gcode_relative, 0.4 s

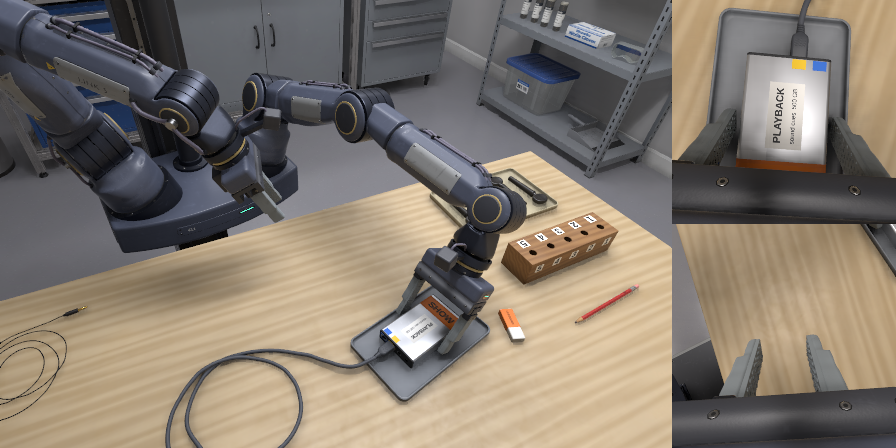R 440 20 151, 17 44 -88, 93 -37 -1, 40. L 706 148 23, 4 -51 -86, -100 -8 0, 84. Camera 980 -216 626, -62 42 -66, 54 84 2

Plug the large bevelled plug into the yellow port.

T2 G91 G1 X-23.7 Y1.0 Z69.5
